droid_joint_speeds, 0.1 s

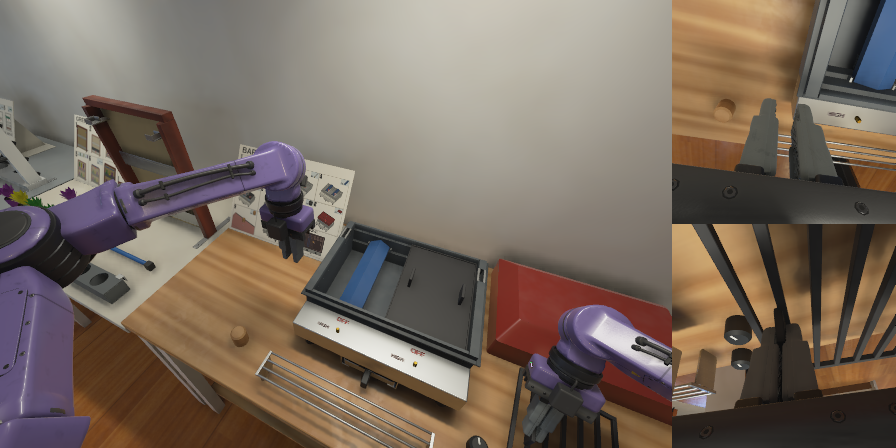R joints 82 74 80 112 -38 -109 -89, 348 -297 838, -46 19 -87, -36 -93 -1, 7. L joints 107 47 80 96 -41 -111 -107, 522 200 997, -1 -1 -100, -22 -98 1, 16. Torso joints 719. Base. Camera 133 17 1443, 74 17 -65, 22 -98 0

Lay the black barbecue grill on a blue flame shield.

[0.35, 0.25, 0.08, 0.19, 0.27, 0.20, 0.96, 1.00, 0.00, 0.00, 0.00, 0.00, 0.00, 0.00, 0.00, 0.83, 0.000, 0.000, 0.000, 0.00]
